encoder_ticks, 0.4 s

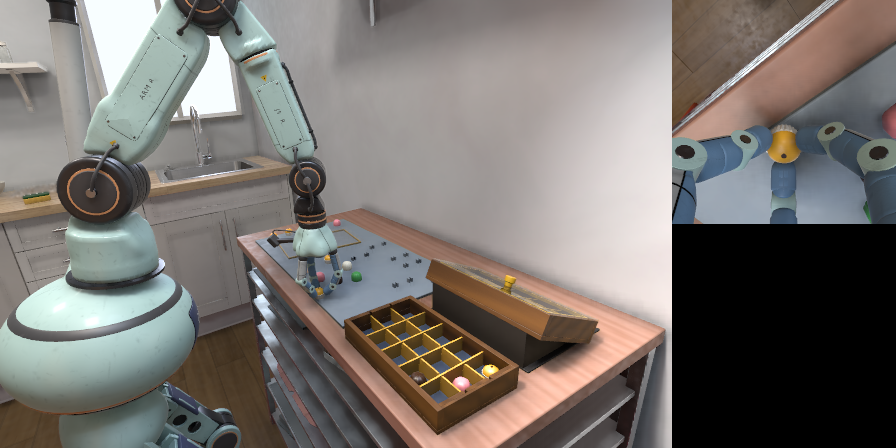R joints 19 25 131 8 18 -49, 321 -119 31, -1 0 -100, 92 38 0, 19, tips 0 -18 146, 15 9 146, -14 8 146. Torso joints 279. Base. Camera 28 -789 425, 44 84 -32, 87 -48 -8
2265,2330,3539,2144,2247,1486,19,0,-18,146,15,9,146,-14,8,146,279,0,0,2048

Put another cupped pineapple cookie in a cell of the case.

2298,2275,3526,2130,2317,1459,4,0,-12,144,7,4,142,-7,4,143,279,0,0,2048
